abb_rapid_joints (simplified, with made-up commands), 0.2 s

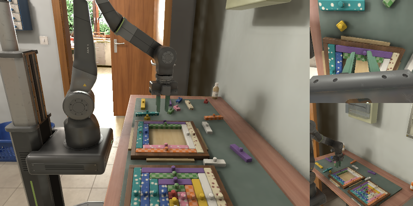R joints -13 14 108 0 58 90, 403 12 96, 0 0 -100, 97 23 0, 26. Torso joints 501. Base. Camera 326 -777 427, 5 93 -36, 100 -4 4
MoveAbsJ [-12.9,14.4,107.9,0.0,57.5,89.7], v10, fine, tool0;
g_MoveTo 26.1;
Set_torso [501.0];
Set_base [0.0,0.0,0.0];

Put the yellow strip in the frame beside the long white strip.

MoveAbsJ [-18.4,13.1,108.9,0.0,57.8,86.2], v200, fine, tool0;
